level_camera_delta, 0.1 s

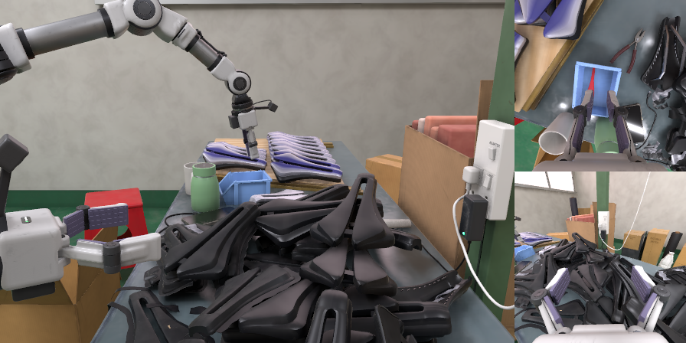R -125 185 423, 84 7 54, 55 -2 -84, 96. L -16 301 1260, 19 98 9, 33 3 -94, 23. Camera 453, 0 28 96, 100 0 0

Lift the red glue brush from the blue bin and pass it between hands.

R500500500 L505512513515510494500
